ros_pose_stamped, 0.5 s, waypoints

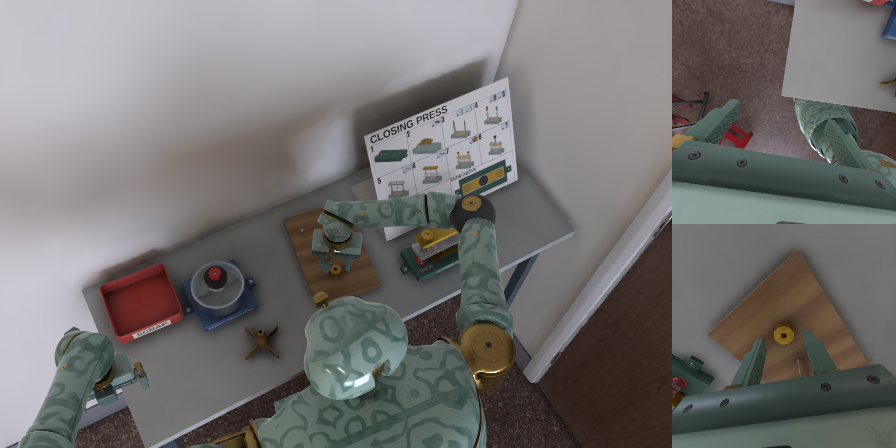R 510 -154 56, 0 0 -100, 50 87 0, 48. L 335 400 231, 0 0 -100, 0 -100 0, 110. Base. Camera -220 235 1559, 47 -25 -85, -42 -91 3
right_pose: {position: {x: 0.5096, y: -0.1541, z: 0.0561}, orientation: {x: -0.258, y: -0.966, z: 0.001, w: 0.001}}
right_gripper: {position: 0.0480}
left_pose: {position: {x: 0.3350, y: 0.3995, z: 0.2311}, orientation: {x: -1.000, y: 0.000, z: -0.002, w: 0.001}}
left_gripper: {position: 0.1100}
base: {forward: 0.0000, left: 0.0000, turn_left: 0.000}

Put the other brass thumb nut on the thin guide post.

right_pose: {position: {x: 0.5099, y: -0.1547, z: 0.0386}, orientation: {x: -0.258, y: -0.966, z: 0.000, w: 0.000}}
right_gripper: {position: 0.0420}
left_pose: {position: {x: 0.3349, y: 0.3994, z: 0.2311}, orientation: {x: -1.000, y: 0.000, z: -0.002, w: 0.001}}
base: {forward: 0.0001, left: 0.0001, turn_left: 0.000}
